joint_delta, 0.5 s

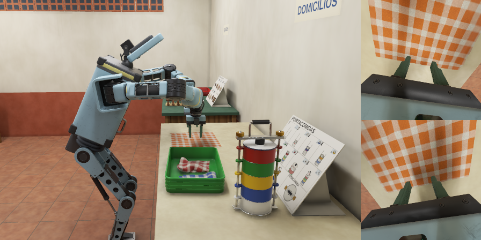R joints 124 27 -114 98 95 -69 -21, 503 -123 62, -1 0 -100, 100 -3 -1, 52. L joints 127 20 -119 93 100 -65 -24, 514 95 63, 0 0 -100, -100 3 0, 52. Torso joints 414. Base. Camera 264 -1730 580, 9 96 -25, 100 -9 0

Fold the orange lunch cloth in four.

R494499499496495504499500 L496499498500495504503500 B500500500
